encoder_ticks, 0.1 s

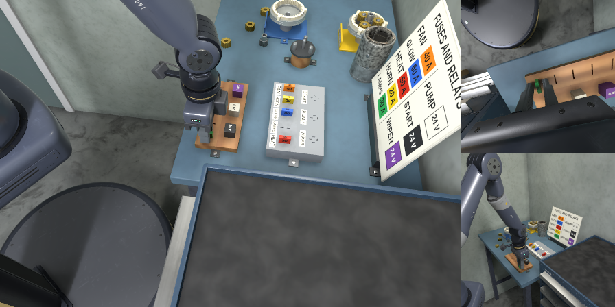R joints 38 49 101 0 30 20, 369 -244 33, -1 0 -100, 84 54 0, 22. Torso joints 494. Base. Camera 86 -571 605, 40 37 -84, 66 -75 -1
2483,2608,3202,2045,2385,2271,22,494,0,0,2048

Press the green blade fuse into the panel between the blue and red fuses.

2483,2610,3200,2045,2386,2272,1,494,0,0,2048
